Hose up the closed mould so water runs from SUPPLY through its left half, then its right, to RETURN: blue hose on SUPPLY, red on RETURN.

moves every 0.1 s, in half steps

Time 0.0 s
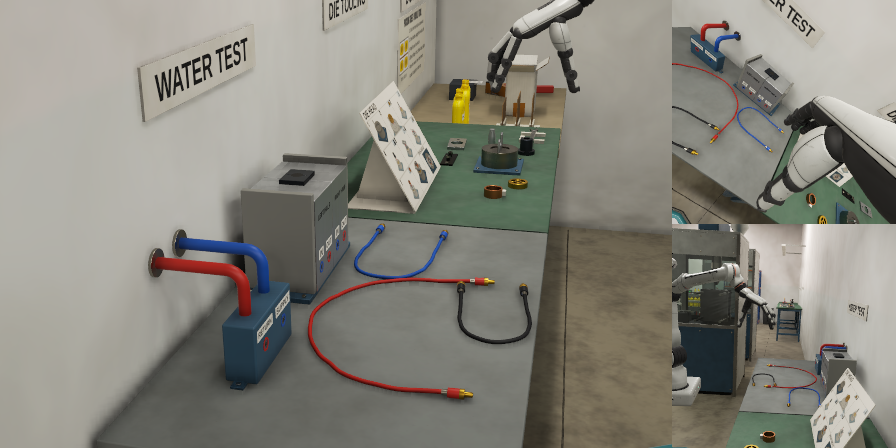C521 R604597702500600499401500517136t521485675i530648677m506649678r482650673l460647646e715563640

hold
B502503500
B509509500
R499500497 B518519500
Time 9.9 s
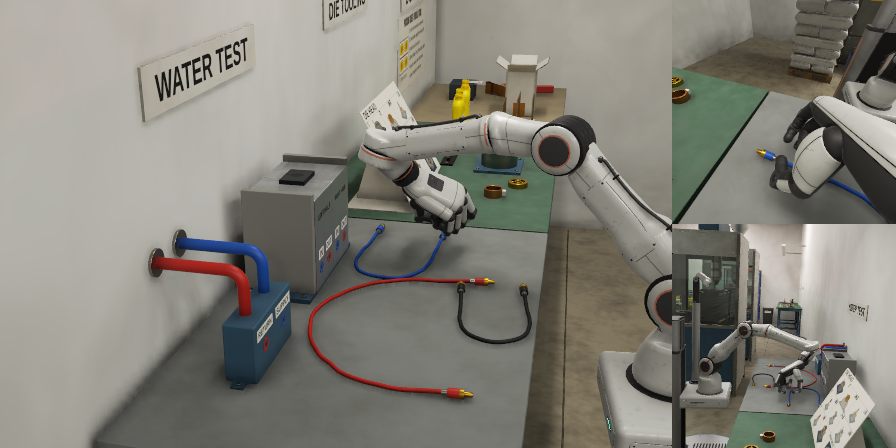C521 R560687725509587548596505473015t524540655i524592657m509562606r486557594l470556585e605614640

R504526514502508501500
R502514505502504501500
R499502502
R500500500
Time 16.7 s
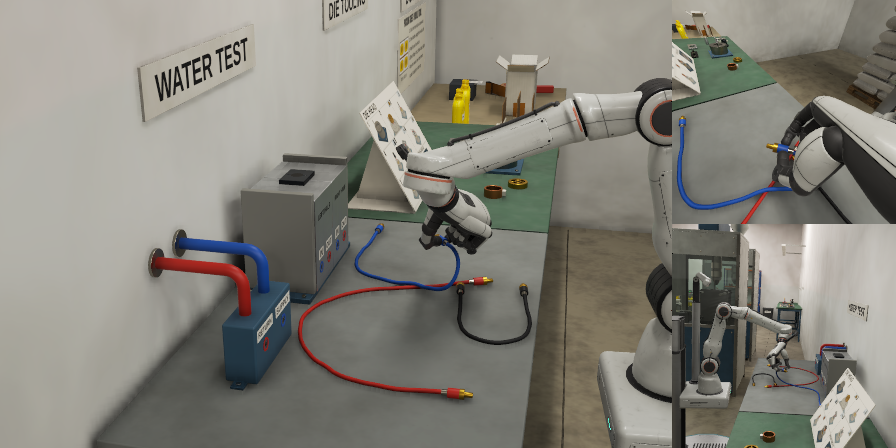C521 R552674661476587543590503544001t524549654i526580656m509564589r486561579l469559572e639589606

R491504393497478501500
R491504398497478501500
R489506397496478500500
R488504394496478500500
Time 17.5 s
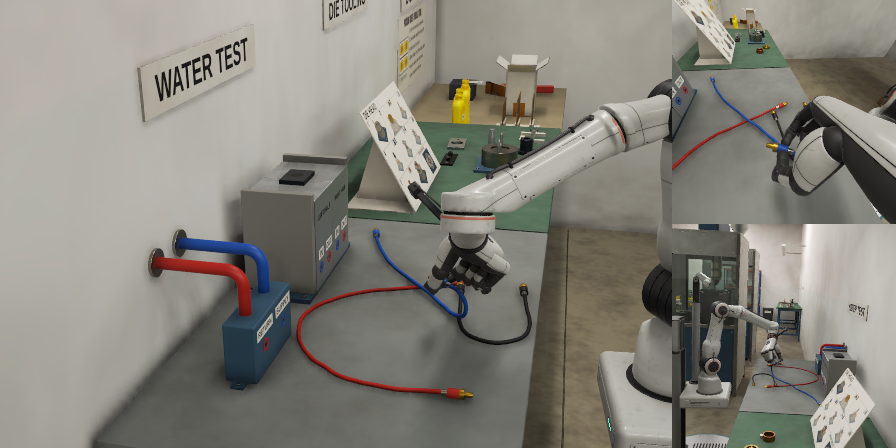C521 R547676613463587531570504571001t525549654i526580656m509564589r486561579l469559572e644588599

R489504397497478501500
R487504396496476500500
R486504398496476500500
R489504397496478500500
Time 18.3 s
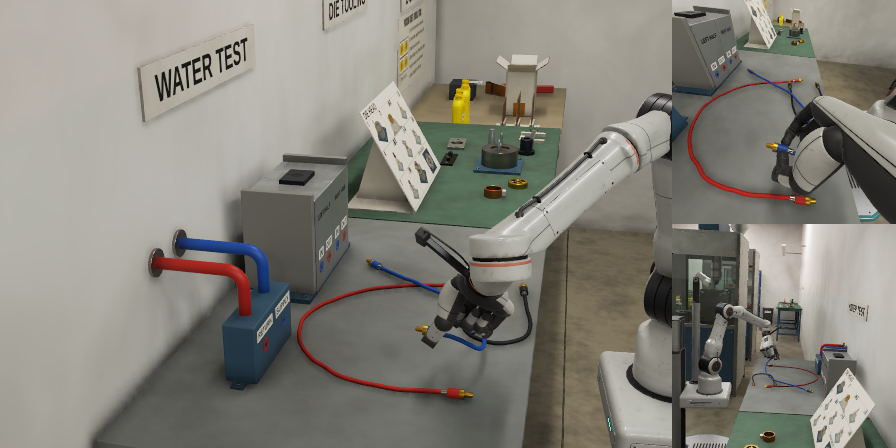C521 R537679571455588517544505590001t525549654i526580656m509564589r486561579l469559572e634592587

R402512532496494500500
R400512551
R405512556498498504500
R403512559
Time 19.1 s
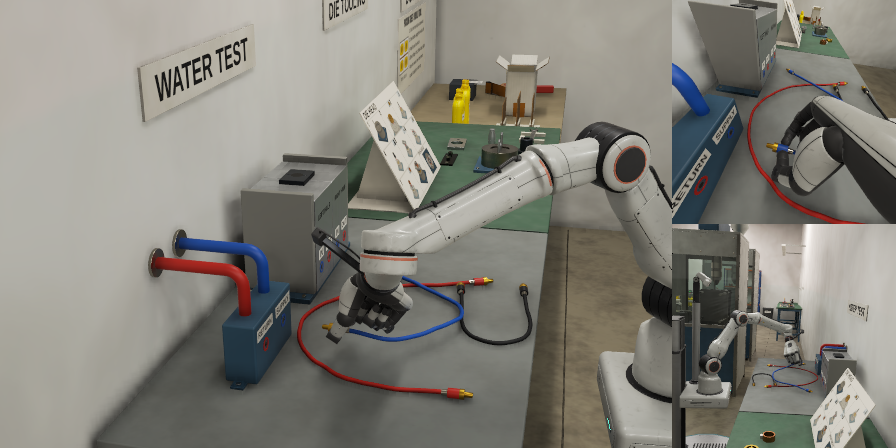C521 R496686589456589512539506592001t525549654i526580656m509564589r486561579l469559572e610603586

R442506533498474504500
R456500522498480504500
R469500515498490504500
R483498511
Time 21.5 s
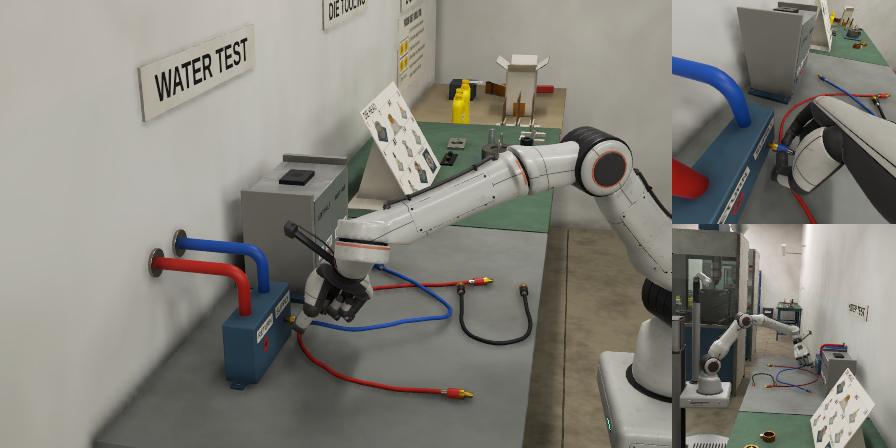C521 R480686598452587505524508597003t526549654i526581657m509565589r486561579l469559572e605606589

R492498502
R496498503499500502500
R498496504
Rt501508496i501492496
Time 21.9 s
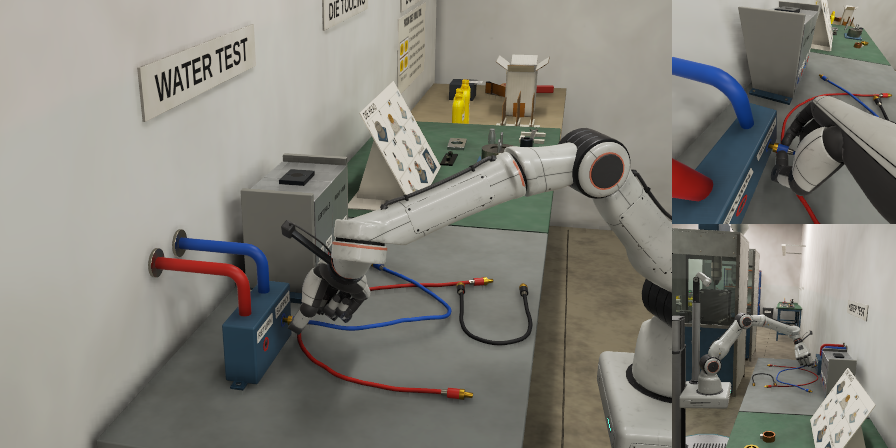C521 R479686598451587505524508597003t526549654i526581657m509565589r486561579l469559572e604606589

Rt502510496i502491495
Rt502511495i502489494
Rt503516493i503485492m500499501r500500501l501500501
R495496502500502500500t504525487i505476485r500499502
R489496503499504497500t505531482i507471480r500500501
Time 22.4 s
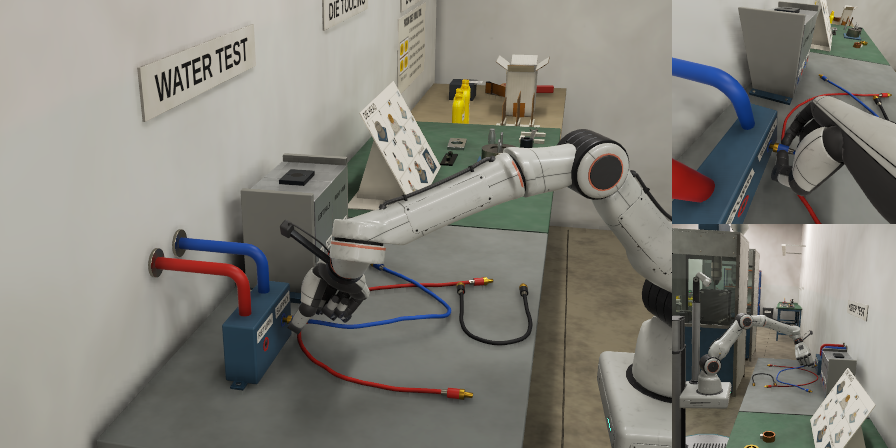C521 R479686598451587505525508597001t525550654i526580656m509564590r486561580l469559572e604607589

R485496503499504497500t505531482
R483494507t506533481i507470480r499501499
R483492507m500500499
R478494507
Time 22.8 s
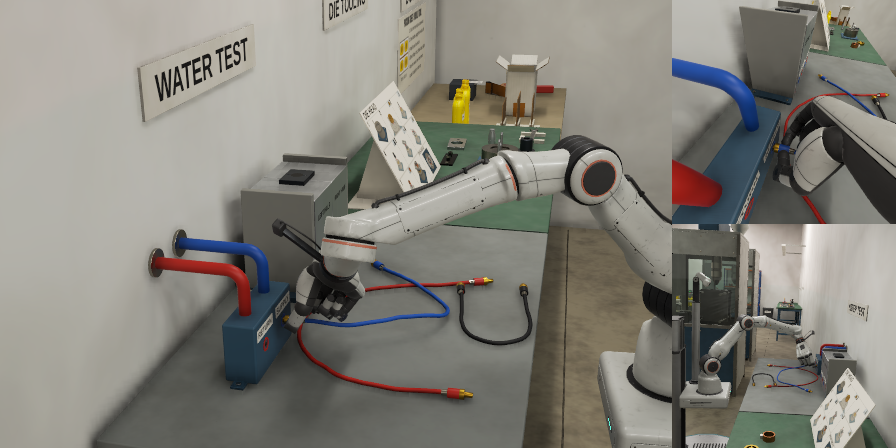C521 R477686599453588506527508596000t523551654i526580656m509564589r485561580l469559573e601609589

R478494507t506532481i507469479r500500499
R478494507
R478496507
R478496507
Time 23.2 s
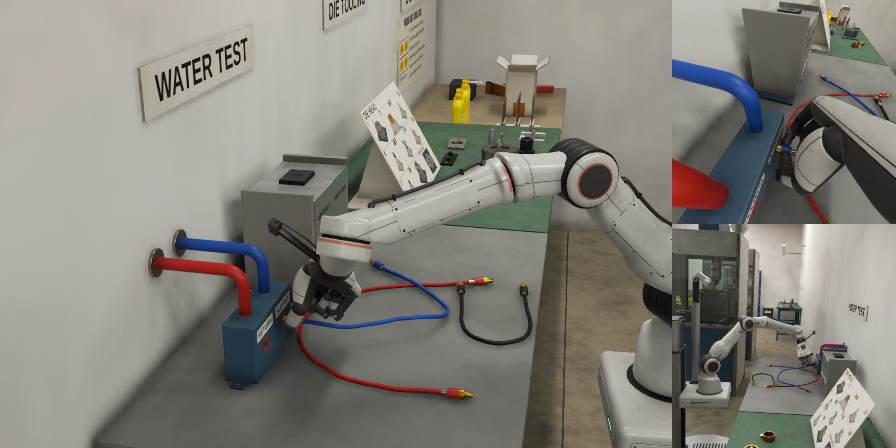C521 R475686599452588506527508596000t519551653i526581657m509563589r486561580l469559573e600610589

hold
hold
hold
R498496504
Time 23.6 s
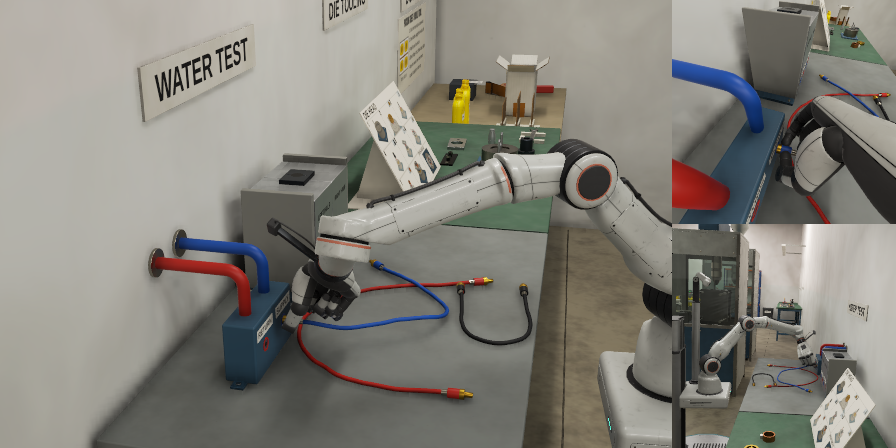C521 R475686599452588506528508596000t520551654i526581657m509563589r486561580l469559573e599611589

R507498499
R507500499
hold
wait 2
Rt504517492i503483490
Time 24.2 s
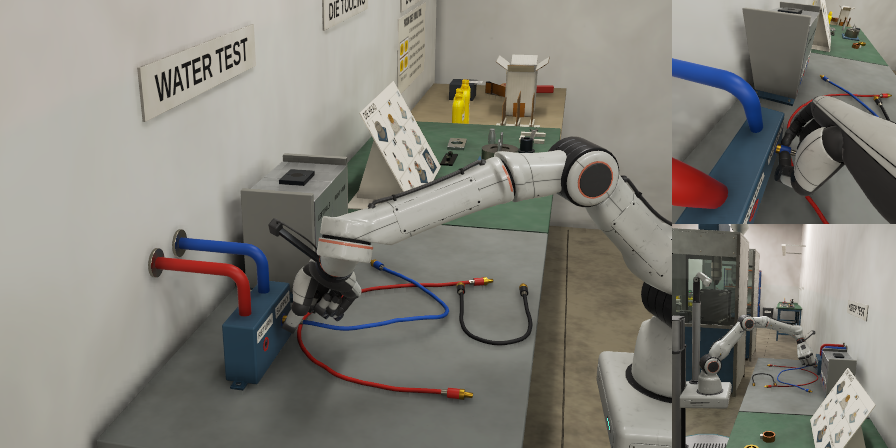C521 R476686599452588506527508596000t521551654i526580657m509563589r486561580l469559573e600610589

Rt499500500i500499500
Rt500499500i500501500
Rt500498500i500502500
R504500500t500498500i500502500
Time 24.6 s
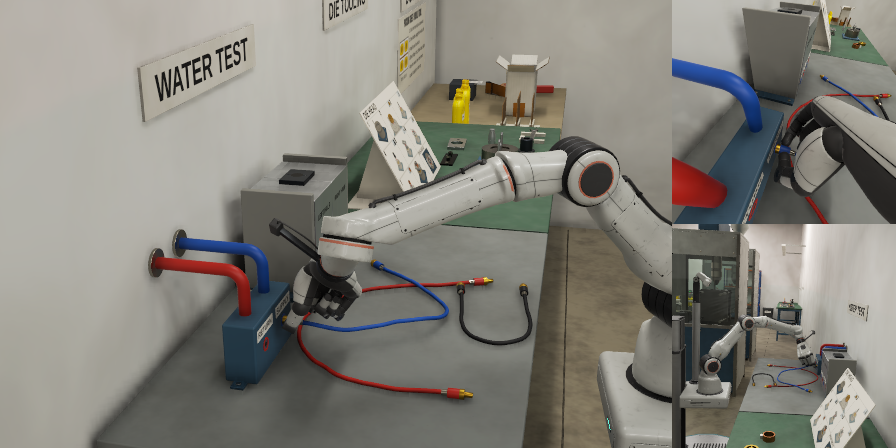C521 R476686599452588506527508596003t521549654i526582657m509563589r486561580l469559573e600610589

Rt500498500i500502500
Rt501494500i499507499m500499506r500497504l501498503
Rt503495500i499508499m500498510r500498504l501496505
Rt503498500i500504499m500497511r500497509l501497508
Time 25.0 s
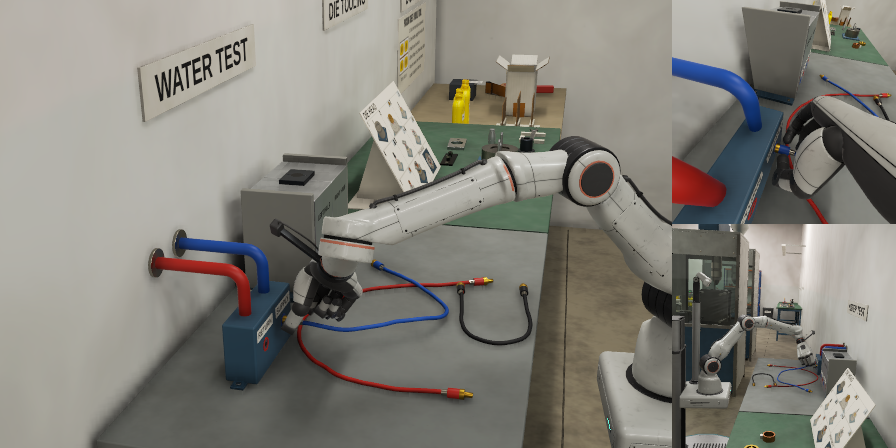C521 R476686599452588506527508596010t522544654i525589657m509562595r486559583l469557575e601609589

Rt502501500m499500509r500500506l500500505
R504496502i500498500m499501506r500499503l501500503
R506492501m500501504r500500503l501500502
R514482499l501499503
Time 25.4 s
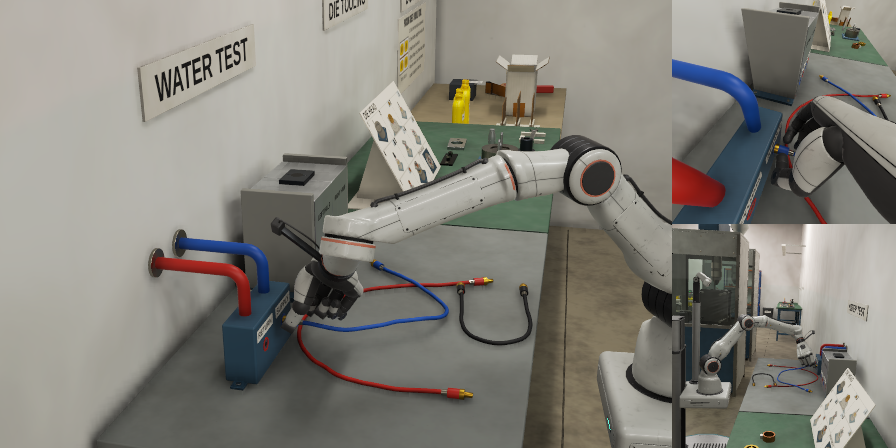C521 R477685599452588506527508596009t524545654i525589657m509561604r486558590l470556582e601609589

R524468497r500500503
R536456508500502500500r500500503l500500502
R548452528500508500500r500499502
R554464556500512500500t500496500i499504500
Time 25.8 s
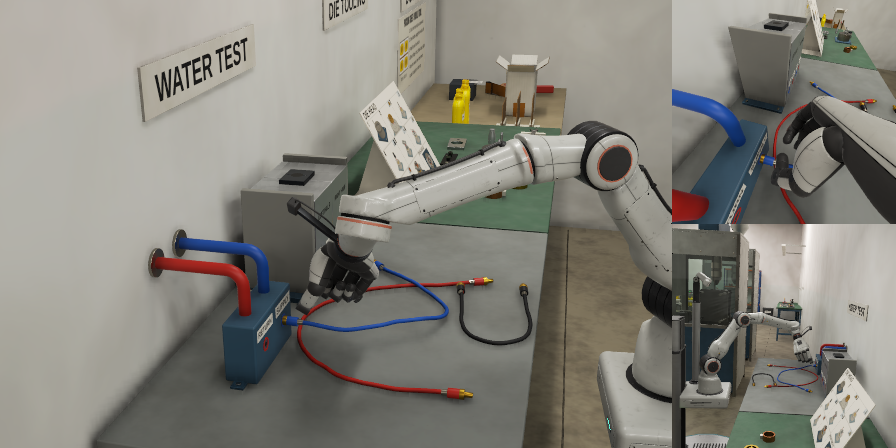C521 R485676602452587507530508595009t524545654i525589657m509561605r486557593l469555584e608603591

R550486581503516499500
R546500597503520499500
R546504601503522499500
R547500600503522499500
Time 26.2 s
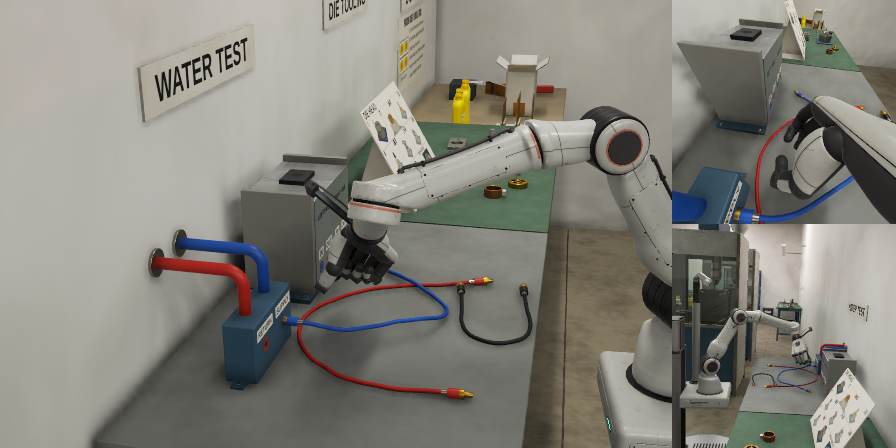C521 R495676623453587515542507590015t524541654i524593657m509562605r486557593l469555584e614599597

R547500600504522497500
R548502602504522497500
R548502602504520497500
R548502602504520500500
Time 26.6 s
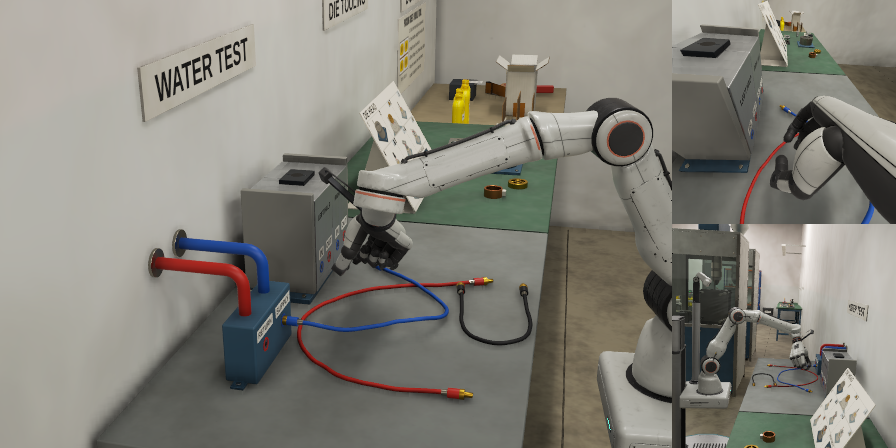C521 R504677645457587523555505583015t524541654i524593657m509562605r486557593l469555584e618596602

R547502600504522500500
R546502601504522497500
R547500600504522497500
R545504599504522497500
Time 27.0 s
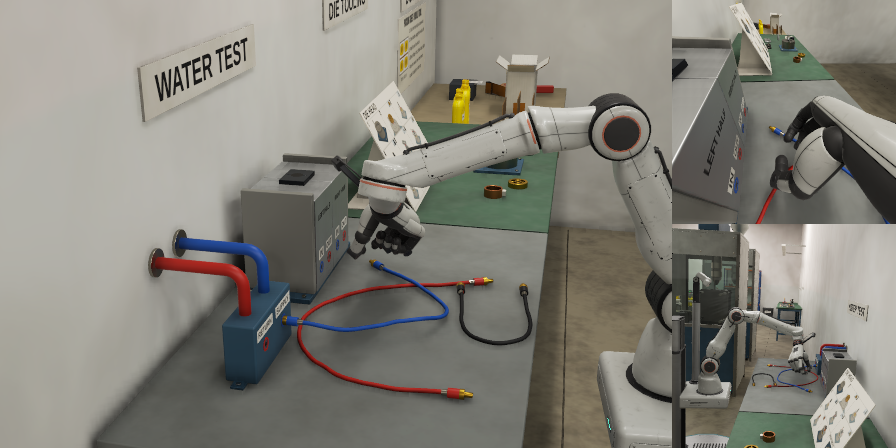C521 R514677666462587531567503574015t524541654i524593657m509562605r486557593l469555584e619596608

R543510593504522497500
R536524581505522498500
R527540560504522500500
R517548536503520499500
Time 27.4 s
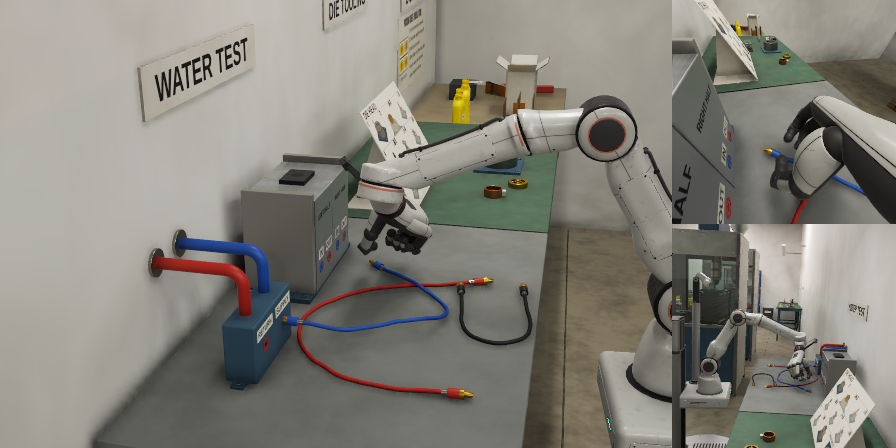C521 R521684682468587538578502562015t524541654i524593657m509562605r486557593l469555584e616598613

R513546523503516499500
R510534515503512499500
R507518508
R503506504501504498500
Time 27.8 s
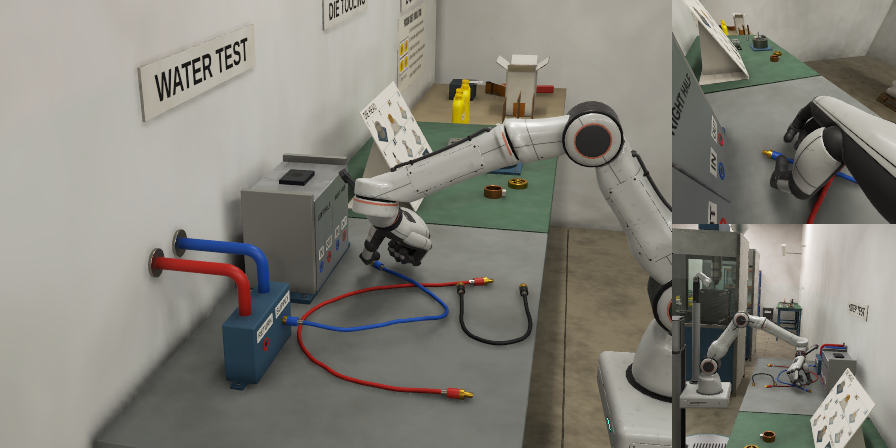C521 R523690685471586541582500557015t524541654i524593657m509562605r486557593l469555584e611601615

R502502501
R500500500500500500500
hold
R503498499
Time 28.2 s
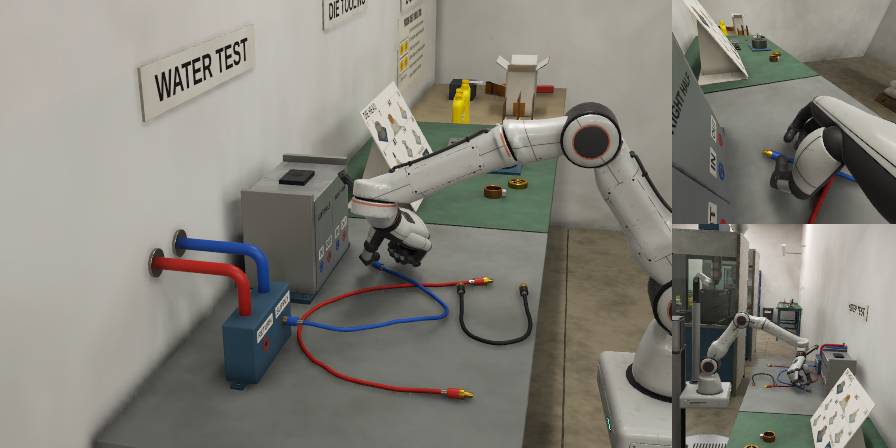C521 R523691685472586542583500556015t524541654i524593657m509562605r486557593l469555584e611601615

hold
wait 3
R498504504t501503500i501497500
R494510506t501505499i501497499
R494520508t501509498i501493497m500500497r500501497l501501498
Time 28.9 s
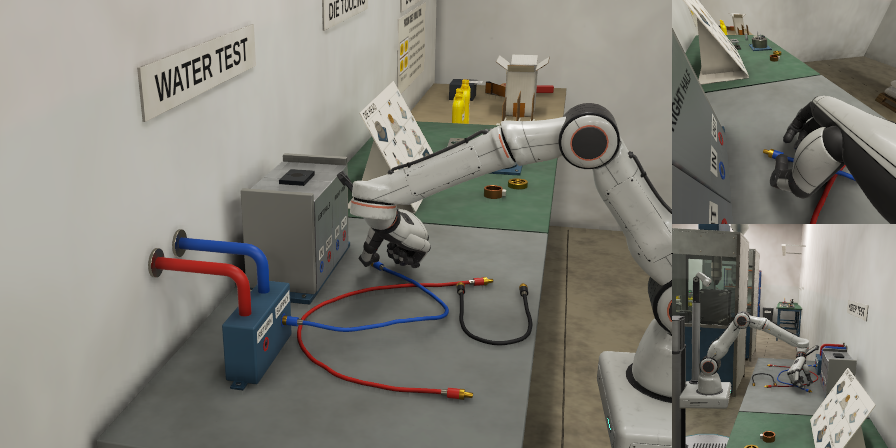C521 R522692686472586542583500556011t524543654i525591656m509562605r486557593l469555584e610602615

R496524507t500501500i500499499m499500500r500500501l501500500
R498528504t500504498i500494498m500500498r500500498l501500499
R500524500t500497502i500500502m500500502r500500502l500499502
R503516499t500501502i500497502r500500501l500500501
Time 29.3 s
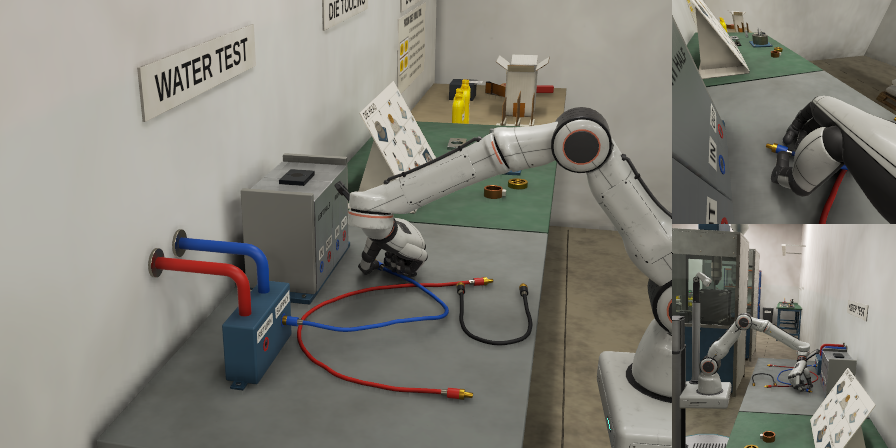C521 R521697687472586542583500556005t525548653i525586655m509561603r486557592l470556583e607604616

R503508499t500502502i500497502
R502506501t499504501i500496501
Rt499504500i500495500
R502506501t499502499i500497499
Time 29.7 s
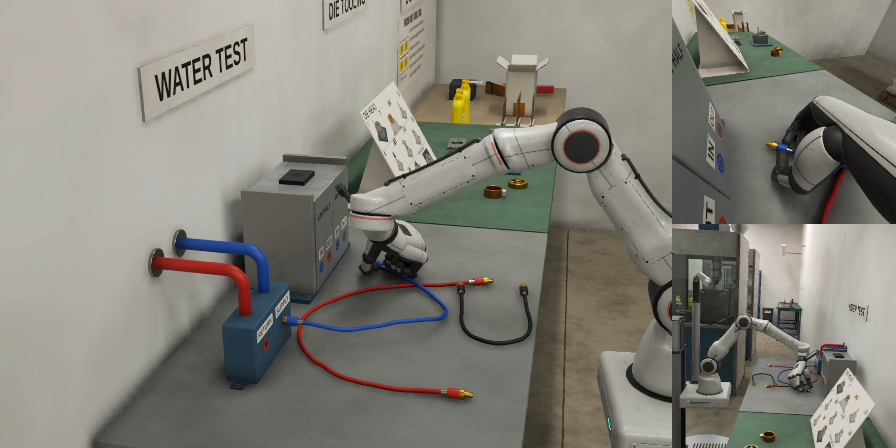C521 R521698687471586542583500556002t525549655i525584657m509561605r486557594l470555584e607604616

Rt500508496i501491496m500501497r500500497l500501497
Rt501515493i503486492m500500495r500500496l501501496
Rt501516493i503485492r500500496
Rm500500495r500500496l501501496
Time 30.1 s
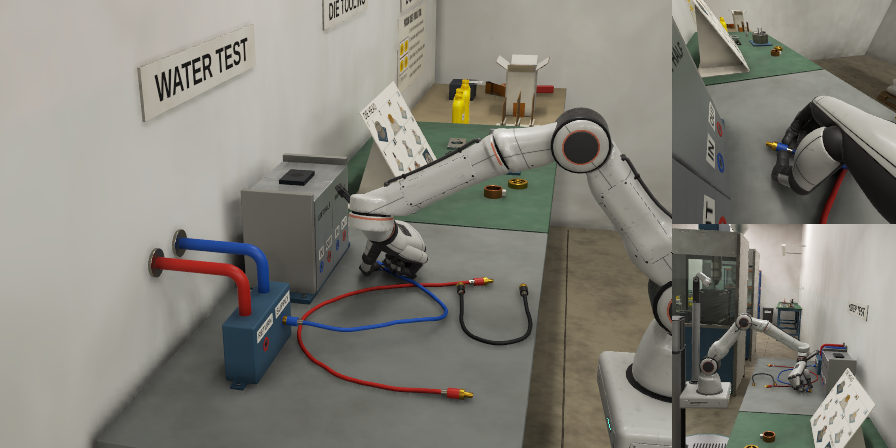C521 R521698687471586542583500556000t525550653i526582655m509562600r486557590l470556581e607604616

Rm500500496r500500496
R503498499500498500500m500500496r500501496l500501497
R502490496500496500500m500500496r500501496l500501497
R498470490500488500500m500500496r500501496l500501497
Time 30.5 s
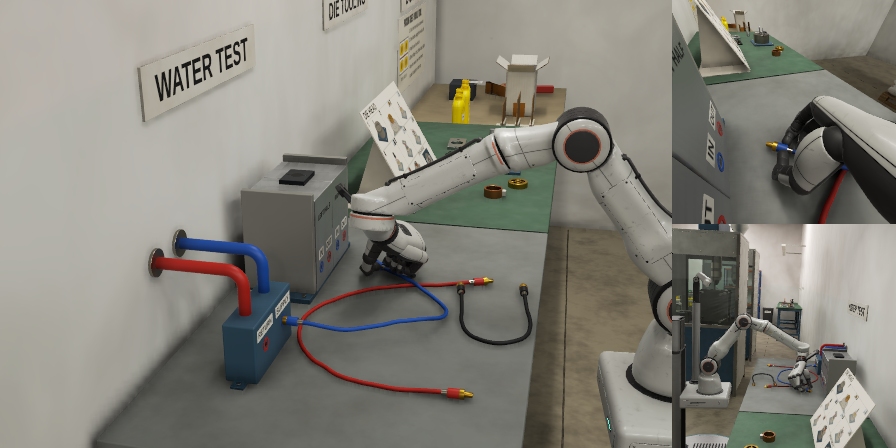C521 R521698687471586541582500557000t525551654i526582655m509562595r486558585l470558577e608603616

R494446481497480501500t501510496i502490496m500500496r499501496l500501497
R487444464496472503500t501509496i501491496m500501496r499501496l500501497
R477458445496468503500t501511495i502489495
R470474429496466500500t501512495m500502498r500502498
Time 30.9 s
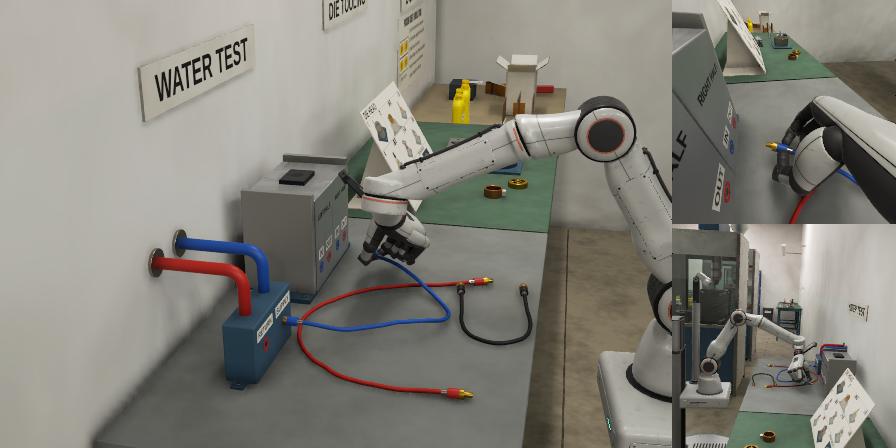C521 R518689680464587534571502570001t524550654i526582656m509562590r486559581l469559573e617597612

R465484425496464500500t501510496i502490496m500502498l500500499
R464488422495464502500t501509496m500501499r500502499
R467490426495466502500t502511495i502489494
R466492441495466502500t502513494i502488493
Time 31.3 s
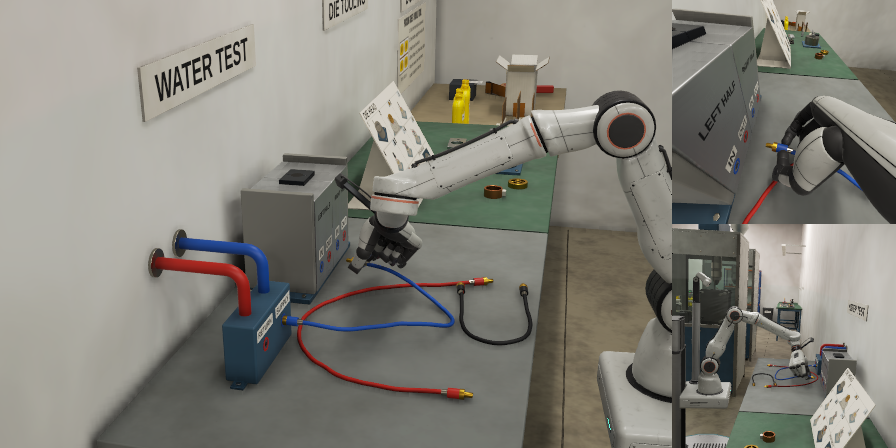C521 R509686661456588519548505587001t524550654i526582656m509564589r486561579l469559572e622594608

R468498467495466502500t502514493i502486492
R472502489495470502500t502515493i503485492
R473502504496478500500
R482502508497488501500
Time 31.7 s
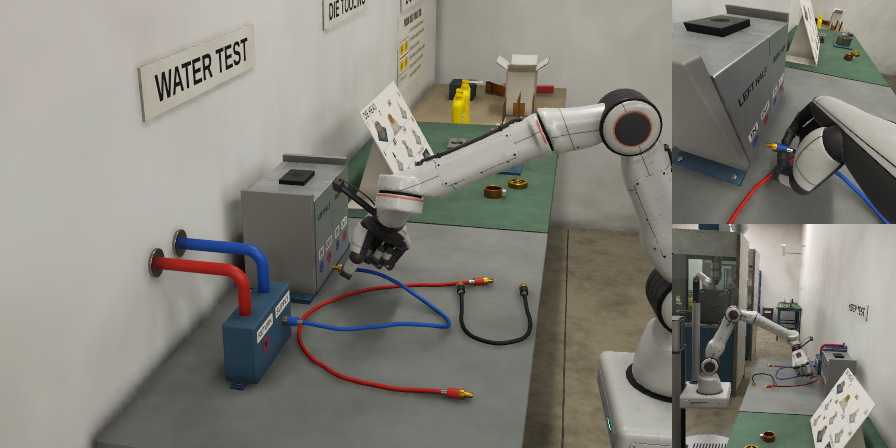C521 R502686656454588507529508595001t524550654i526581656m509564589r486561579l468559572e623594608

R492500507
Ri502486492
Rt502510495i501490495
R502498501t501506497i500494497m500500499r499501499
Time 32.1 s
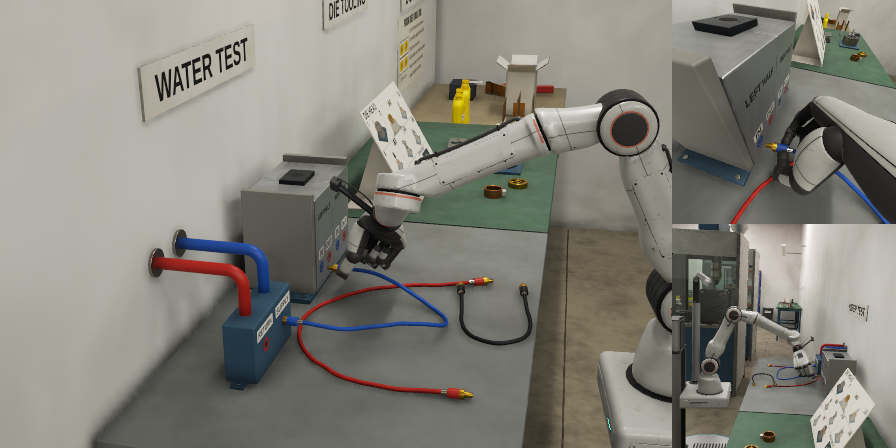C521 R501686657453588506527508596001t524550654i526581656m509564589r486561579l468559572e623594608

hold
hold
R496498503498506499500m500500501
R491498504499510497500
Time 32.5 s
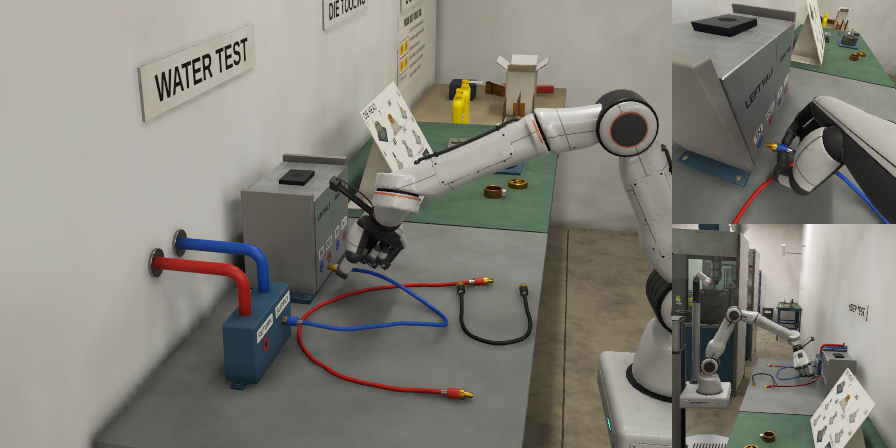C521 R500686657453588506529509595002t524550654i526582656m509564588r485561579l468559572e622595608

R489500503499510497500
R489498503
R489498503500502500500t501509497i501492497r500500501
R491498504t501508497i501493497r500501500
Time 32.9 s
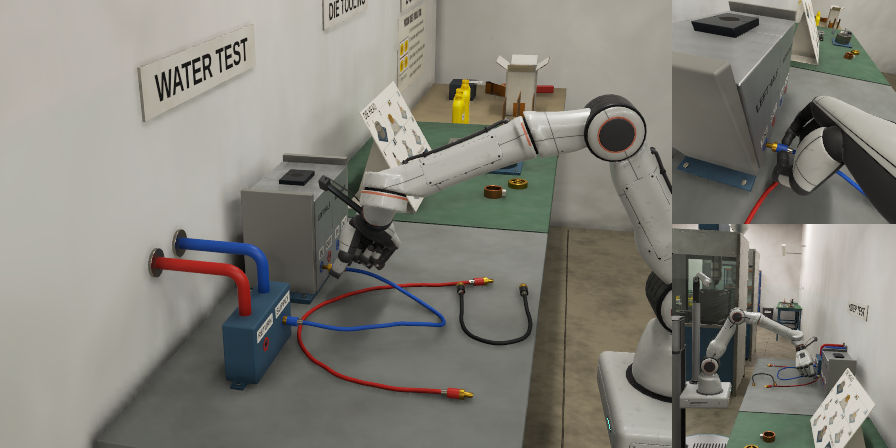C521 R497687658455589508534508594002t524550654i526582656m509564589r485561579l468559572e618597609

R492498502t501507497i501494497r500501500
R496498503
Rt502508497i502493496r500499500
Rt502509496i502491495
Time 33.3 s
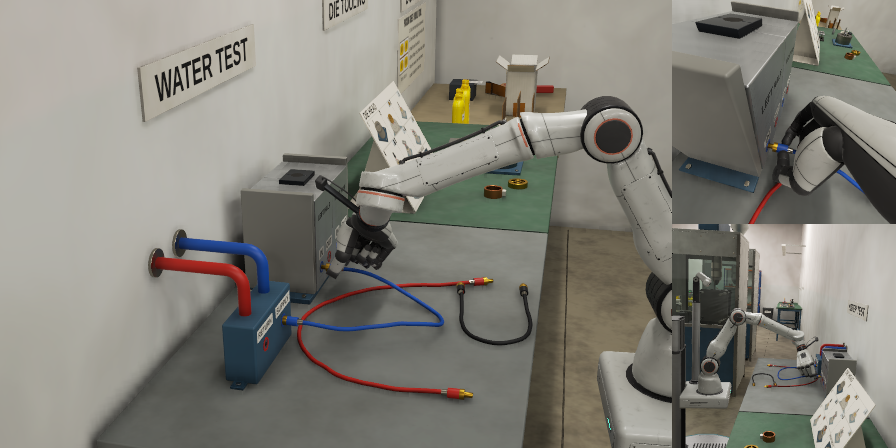C521 R496687658455589508534508594002t524550654i526582656m509564589r486562579l468559572e616597609

Rt503511496i502490495
Rt503513495i502488494
R497496501t503517492i503484491m500500501l501500501
R493496501500502500500t505527485i505475484r500500501
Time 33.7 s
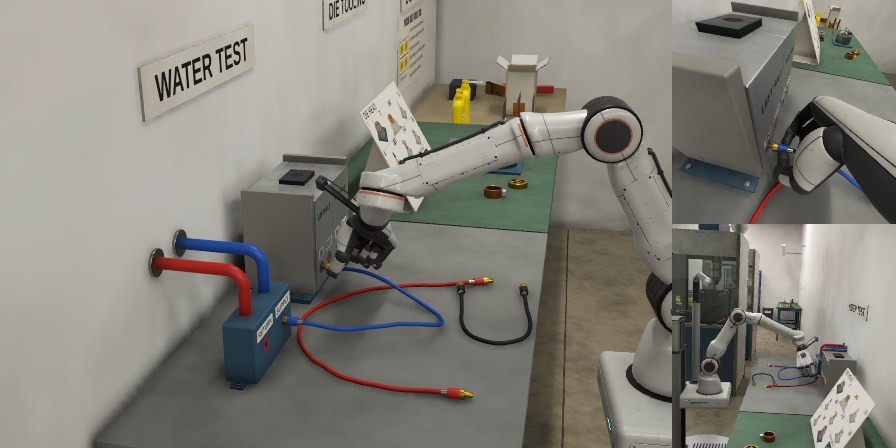C521 R496687658455589508534508594001t524551654i526582656m509564589r486561579l468559572e616597609

R488496501499504497500t506532481i506470480
R483494502
R480494503500502500500t507532481r500500499
R480494503m500500499
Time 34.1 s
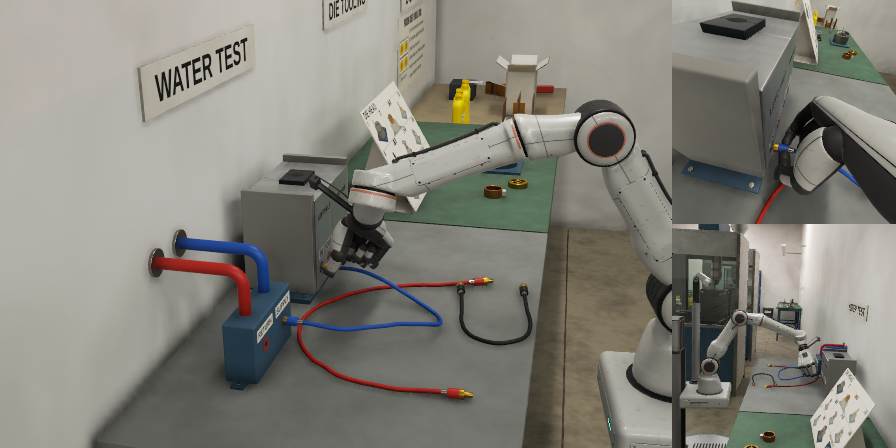C521 R494686658456589509537508593000t522551654i526581655m509564590r486561580l469559573e613599609

R478494504
R478496504
R478496504
R478496504
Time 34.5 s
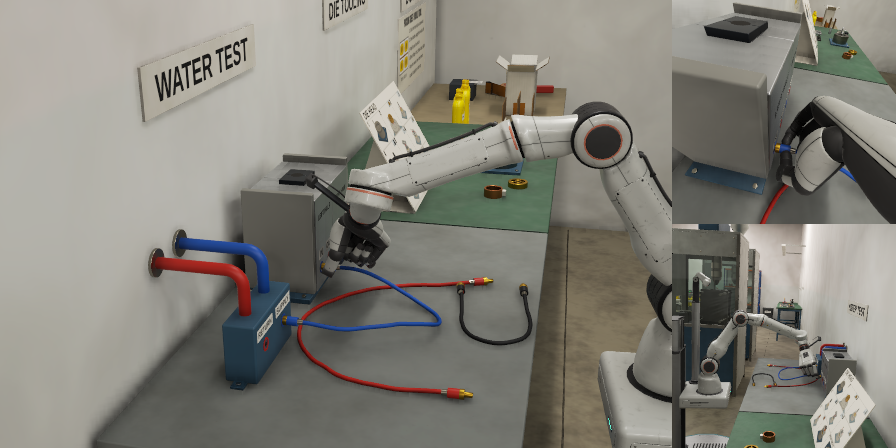C521 R492686659456589509537508593000t519552653i526582656m509564589r486561580l469559573e612600609

R483496502
hold
hold
R497496501
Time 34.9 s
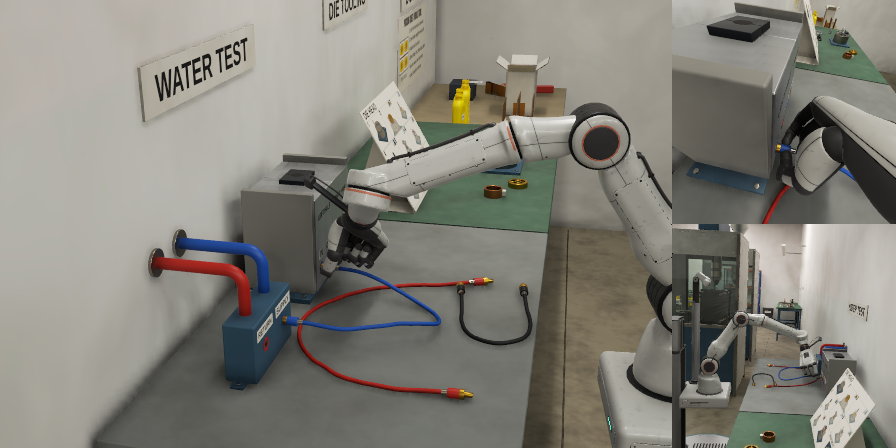C521 R492686659456589509537508593000t519552653i526582656m509564589r486561580l469559573e611600609

R507496499
R507498499
R505498498
Rt508530482i506471480l500500499
Rt508526485i505474483m500500499r499501498l500501499
Rt507527485
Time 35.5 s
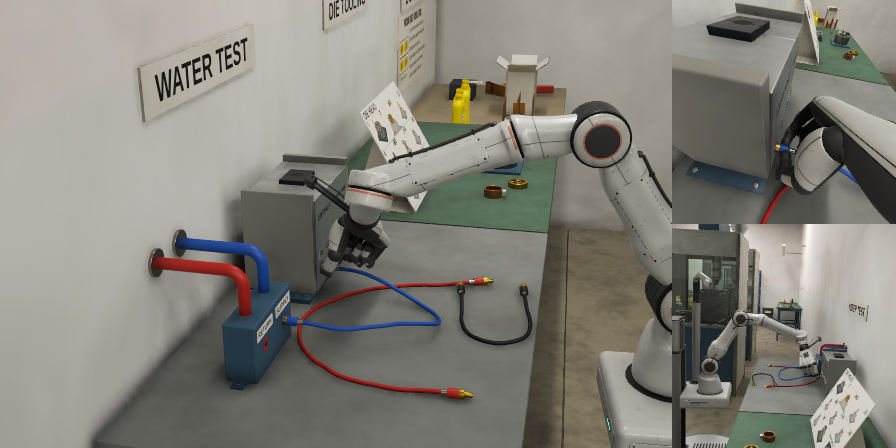C521 R493686659456589509536508593000t520552654i526581656m509564588r485561579l468560572e612599609

Rt508530482i506471480r500501500l501500500
Rt506525486i504476485l501500500
Rt502509496i501491496
Rt500499500i500501500l499500500
Rt500498500r500500499
Rt500498500i500502500
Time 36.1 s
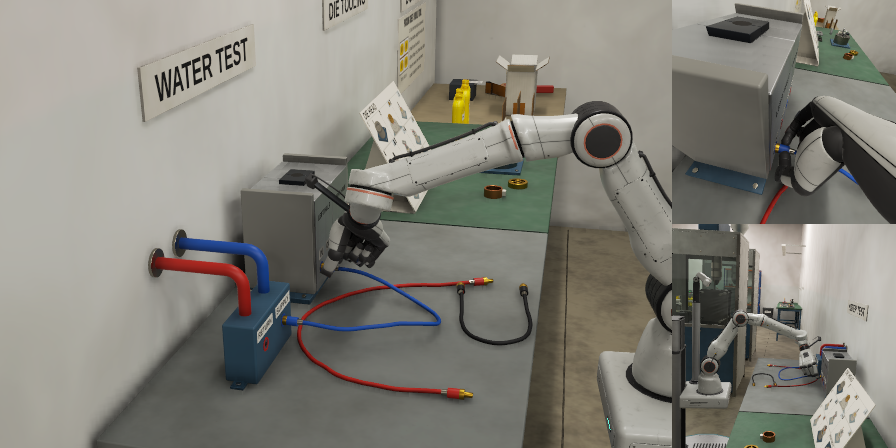C521 R493686659456589509536508593001t520551654i526583657m509564588r486562579l468560572e613599609

Rt500498500i500502500l501500500
Rt501495500i499505500m500499503r500499502l501500502
Rt503495500i499505499m500498509r500496505l501499503
Ri499504500m500498512r500497509l501498506
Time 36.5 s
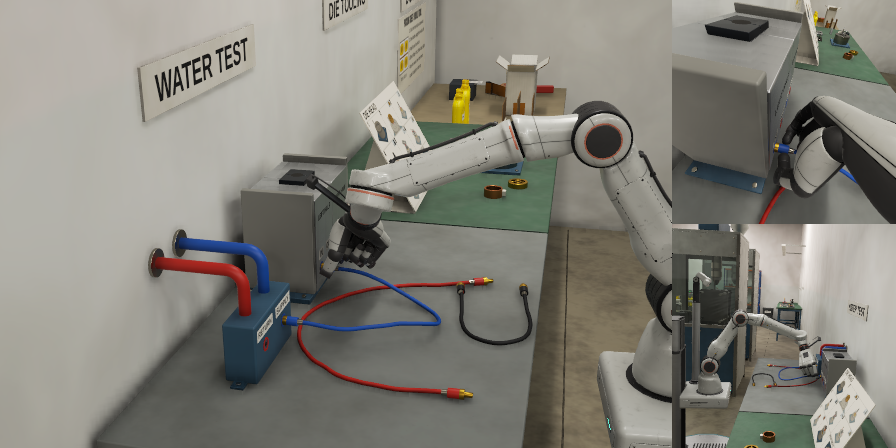C521 R493686659456589509536508593008t522546654i526588656m509563592r486560581l468559573e613599609

Rt502499501i499501500m500498510r500498505l502497508
Rm500500508r500499503l501498505
R504494500t501501500r500500503
R507490499r500500503l500500502
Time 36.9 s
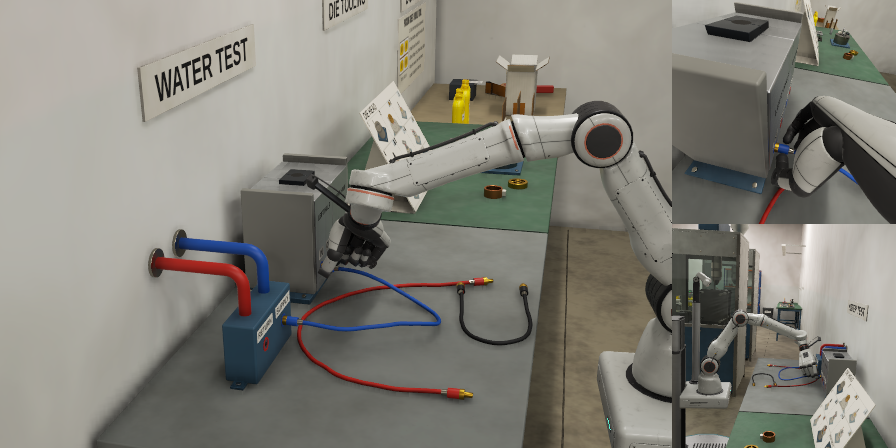C521 R493686659456589509536508593009t524545655i525589657m509561604r486558587l469556580e613599609

R517478498t501500500m499500502r500500503
R527466496500502500500r500500503l501500502
R544456494500508500500r500500503l501500502
R558458490500514500500t500497500i500503500r500500503
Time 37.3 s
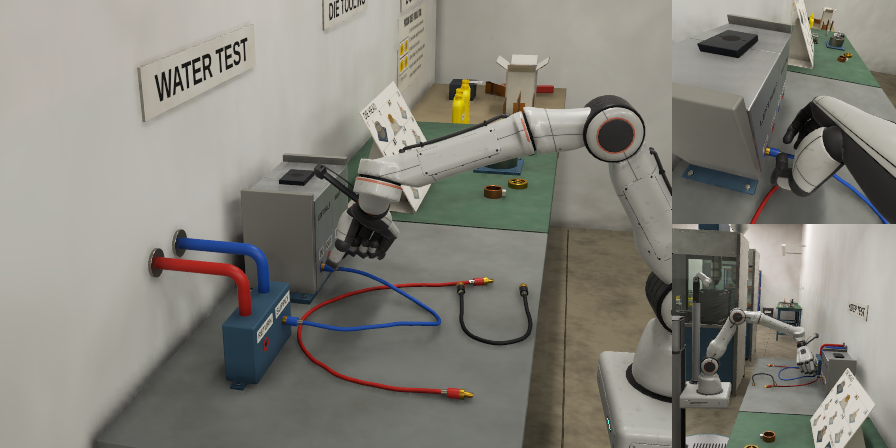C521 R499680658456589510538508592009t524545655i525589657m509561605r486558592l469556583e619596608

R565472489502524501500t500496500r500499502l501499502
R564490491503534499500
R562500490503538499500
R559502491503536499500
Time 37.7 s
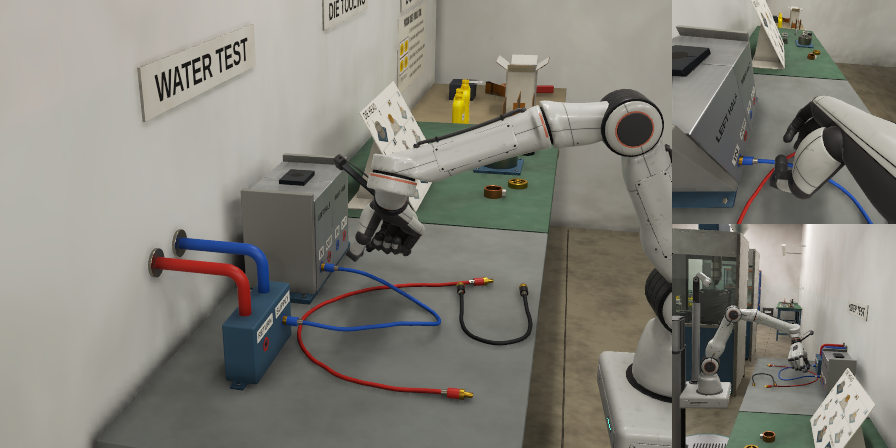C521 R511676656458589520555507584014t524541655i525592657m508561606r486557594l470555585e624594606

R561502492503536499500
R561504492502538496500
R559504491502538496500
R559506491502538496500
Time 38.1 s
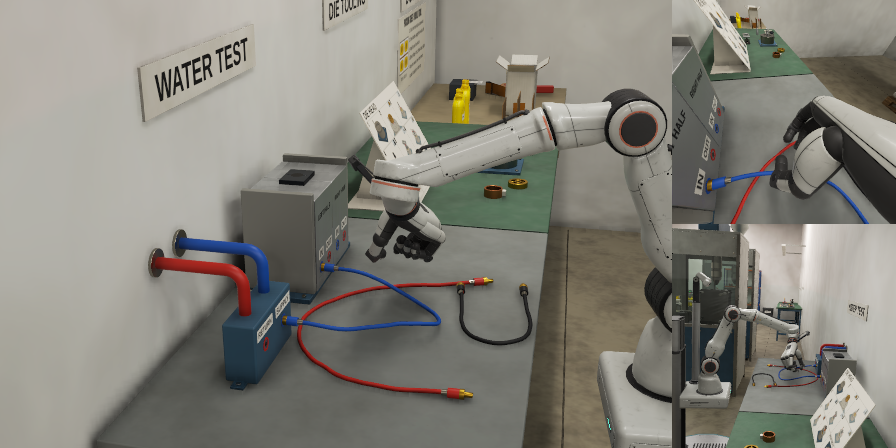C521 R524676655465588532575506566015t524541655i525592657m508561606r486557594l470555585e624593605

R561504492504538497500
R561504492503540499500
R561504492501540498500
R560504493502538496500
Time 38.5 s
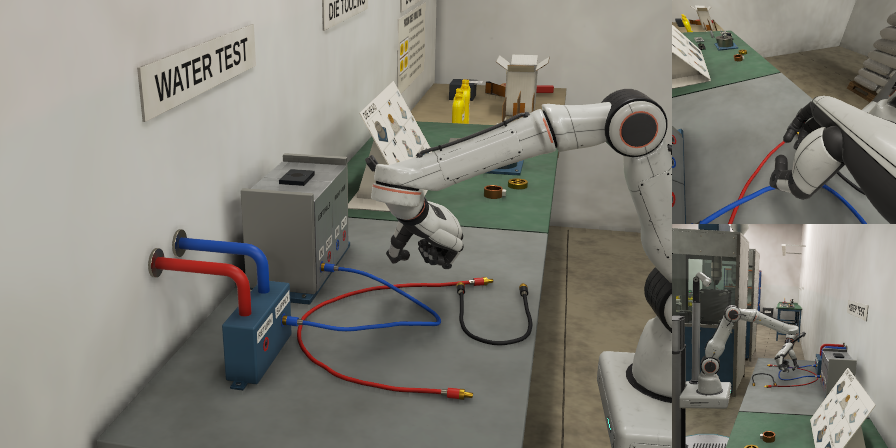C521 R539677653477587543591504540015t524541655i525592657m508561606r486557594l470555585e624593605

R557504494502538496500
R557506494502538496500
R557514494502538496500
R557524494502536496500
